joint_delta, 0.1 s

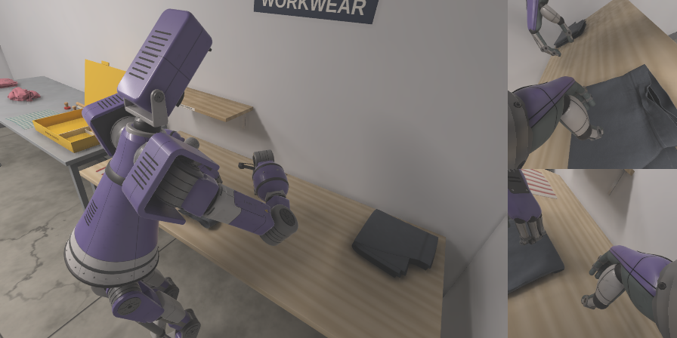R joints 69 29 -61 104 50 -72 16, 479 -5 946, -4 -4 -100, 69 73 -6, 45, tips 15 17 124, 21 77 125, 4 77 125, -13 78 122. L joints 33 63 -41 124 58 -55 -5, 352 183 876, -6 7 -100, -61 79 9, 46, tips 15 -17 124, 21 -77 125, 4 -77 125, -12 -78 122. Torso joints 490. Base. Camera -180 -687 1639, 58 62 -53, 76 -65 7

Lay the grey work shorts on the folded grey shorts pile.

R491482492497467496533501t500500500i500500500m500501500r500500500 L522517490459609521351501t500501500i500500500m500500500r500500500 B500500500
